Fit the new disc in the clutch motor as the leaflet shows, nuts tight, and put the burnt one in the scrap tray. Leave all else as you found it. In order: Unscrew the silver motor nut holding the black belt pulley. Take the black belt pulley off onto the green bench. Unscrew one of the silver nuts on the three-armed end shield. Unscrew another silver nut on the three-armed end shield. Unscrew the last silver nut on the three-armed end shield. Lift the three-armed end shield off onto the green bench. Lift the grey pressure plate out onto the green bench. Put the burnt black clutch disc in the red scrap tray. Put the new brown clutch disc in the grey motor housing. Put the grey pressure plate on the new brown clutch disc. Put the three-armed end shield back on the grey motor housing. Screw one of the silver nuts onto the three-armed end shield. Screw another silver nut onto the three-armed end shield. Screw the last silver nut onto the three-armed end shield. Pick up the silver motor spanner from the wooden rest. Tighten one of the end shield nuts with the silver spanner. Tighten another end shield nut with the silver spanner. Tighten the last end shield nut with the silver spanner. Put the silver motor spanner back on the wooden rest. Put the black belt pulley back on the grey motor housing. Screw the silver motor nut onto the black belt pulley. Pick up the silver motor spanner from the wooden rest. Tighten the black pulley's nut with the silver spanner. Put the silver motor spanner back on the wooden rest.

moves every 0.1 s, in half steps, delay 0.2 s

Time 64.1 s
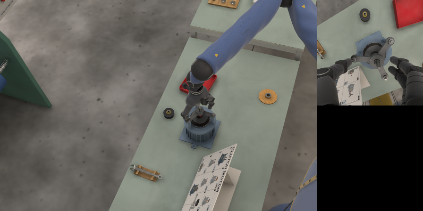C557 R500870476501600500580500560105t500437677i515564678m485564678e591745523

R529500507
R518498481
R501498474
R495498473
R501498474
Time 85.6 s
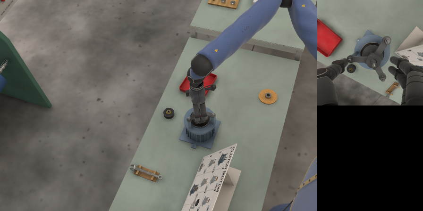C557 R502871480500600500512500401114t500427676i515564678m485564678e594750528

R484498485t500513501
R486496510t500512501
R494492533t500504500e511500508
R516492537t500498500
R534494528t500496500
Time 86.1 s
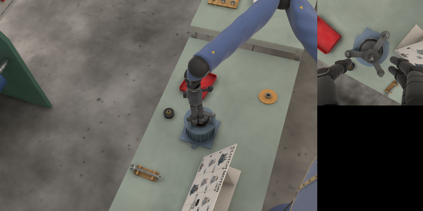C557 R499870480500600500513500401103t500439677i515564678m485564678e591751526

R526496515t500496500
R510496502
hold
hold
R522498492
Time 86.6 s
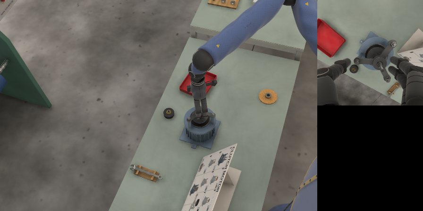C557 R503869485500600500512500401107t500435677i515564678m485564678e597750530

R540498483
R534500467
R514502458e489500494
R491502470
R479500490
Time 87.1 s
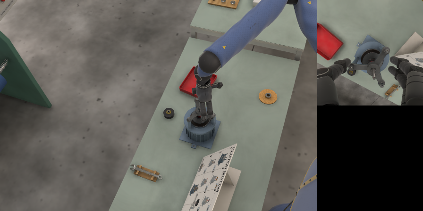C557 R509870481499600500512500401107t500434677i515564678m485564678e600750531

R483498505
R481498513
R480500511
R475500504t500496500
R475500493
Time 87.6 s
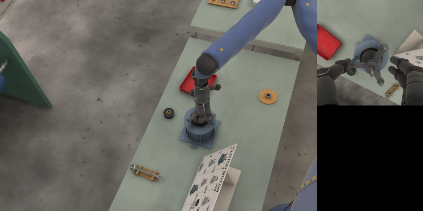C557 R507870481500600500510500400107t500435677i515564678m485564678e597750530

R482498487t500504500
R491496482t500507500
R496496479t500509501
R489496480t500511501
R484496485t500513502
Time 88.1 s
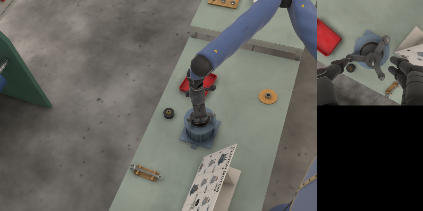C557 R502871479500600500512500401115t500426675i515564678m485564678e593750528

R486494510t500513501e494500497
R496492534t500504500
R516492537t500498500
R533496530t500495500
R526496515
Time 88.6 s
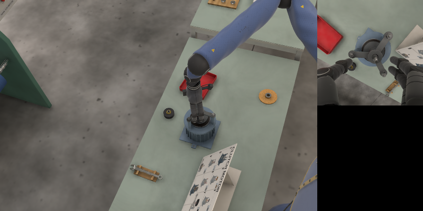C557 R499870482500600500513500401102t500439677i515564678m485564678e592750527

hold
Rt500499500
hold
R505498497
R524496492
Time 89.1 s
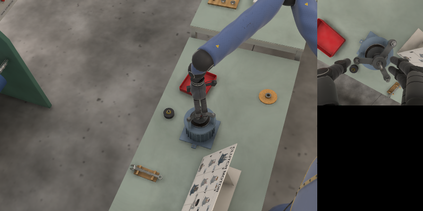C557 R503869485500600500512500401107t500435677i515564678m485564678e597750530

R540496483
R532500467e508498501
R514504458
R491502470
R479500490
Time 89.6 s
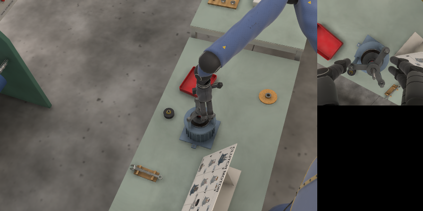C557 R510870481499600500512500401107t500435677i515564678m485564678e600749531

R482498507
R481498513t500499500
R480500511
R475500504t500496500
R475500493
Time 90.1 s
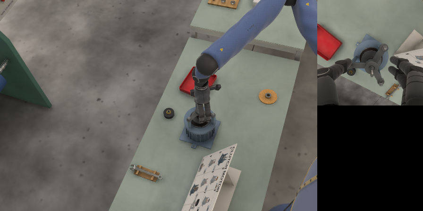C557 R507870481500600500510500400106t500436677i515564678m485564678e597750529

R482498487
R491496480t500506500
R496494479t500508500
R491496480t500510501
R486496487t500512501
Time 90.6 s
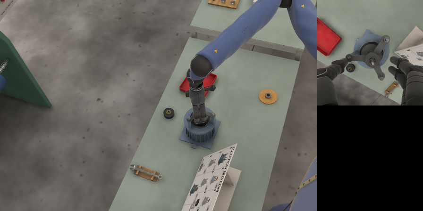C557 R501870479500600500512500401115t500427676i515564678m485564678e593750528

R488494512t500509501
R494492533t500502500e511500506
R516494537t500497500
R532496528t500496500
R526496515
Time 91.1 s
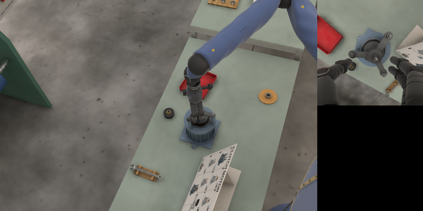C557 R499869482500600500513500401104t500438677i515564678m485564678e592750527

hold
R501498496
hold
hold
hold
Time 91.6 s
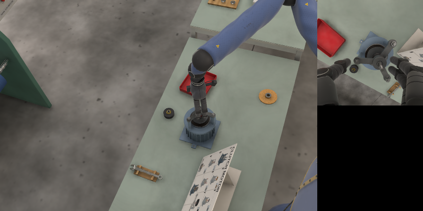C557 R503869485500600500512500401107t500435677i515564678m485564678e597750530

R502496498
R502496498
hold
hold
R501486496500502500500
R503476496500506500500
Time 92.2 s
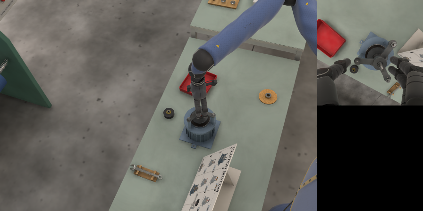C557 R504869486500600500512500401107t500435677i515564678m485564678e598750530

R503470494500522500500
R506470491500542500500e504494499
R506480487500560498500e502498500
R509490485502572498500e499484492
R509498485502576500500e501486494
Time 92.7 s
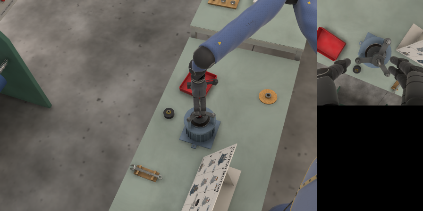C557 R504864485500600500495500400107t500435677i515564678m485564678e599748530

R511496484500578500500e503504505
R513498484498580500500e502522513
R511498486500580500500e502520513
R509498485500578500500e501494496
R509498483500578500500e502484490
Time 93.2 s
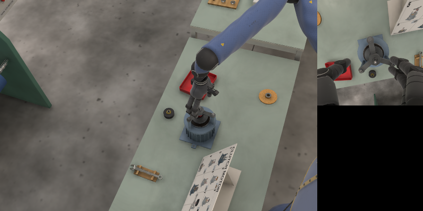C557 R507863481500600500430500428107t500435677i515564678m485564678e600747530

R511496484500578500500e502500500
R511498484500578500500e500516510
R508500487500576500500e500520512
R508504487500572500500e498522512
R508514487500556500500e496524511
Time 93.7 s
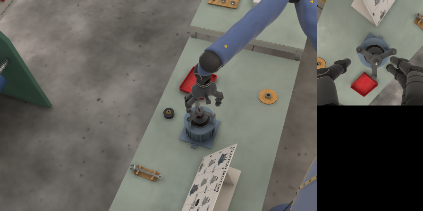C557 R509863478500600500400500495107t500435677i515564678m485564678e600746529

R506524489500536500500
R503526494500518500500
R500520498500506500500
R500510498
hold
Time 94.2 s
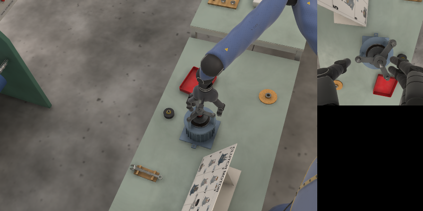C557 R511868476500600500408500539107t500435677i515564678m485564678e599752532

hold
hold
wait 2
R499498496
hold
hold
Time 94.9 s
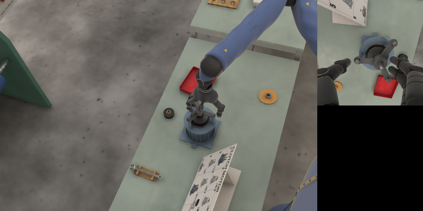C557 R511870476500600500408500539107t500435677i515564678m485564678e598753532

hold
R490500490
R478504486
R476502496
R482500511
R495496517
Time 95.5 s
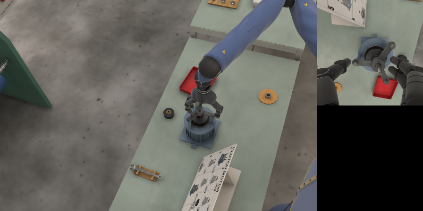C557 R508870475500600500408500539107t500435677i515564678m485564678e595753531

R505498515e509500504
R503498515t500505501
R498500514t500506501
R492500513t500507501
R488500512t500509501
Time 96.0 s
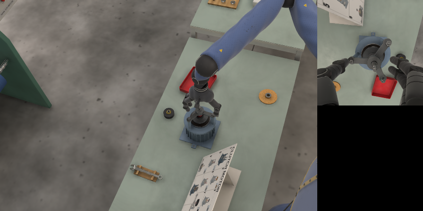C557 R507870478500600499408501539112t500430676i515564678m485564678e596753531

R491500515t500510501
R499500516t500512501
R520496504t500510501
R532492481t500503500
R511490449t500497500e488492490
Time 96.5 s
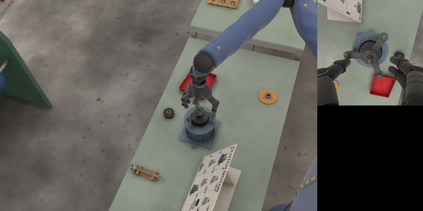C557 R505871483501600499408501539106t500436677i515564678m485564678e597754532

R480494429t500495500e452494471
R460500452t500496500e450502473
R459506493
R483504517
R508500522
